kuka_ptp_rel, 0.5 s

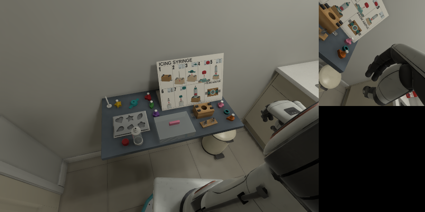R joints 63 -6 135 -92 -46 55, 409 -354 157, 25 -35 -90, 96 19 19, 24, tips 21 43 176, 34 89 178, 9 89 178, -14 57 94, -30 56 84. Torso joints 496. Base. Head 2 50. Camera 18 157 719, 65 2 -76, 3 -100 0

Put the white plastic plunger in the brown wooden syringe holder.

PTP_REL {A1 -22.15, A2 -1.80, A3 3.65, A4 17.92, A5 21.37, A6 -18.22}
GRIP(24.8)
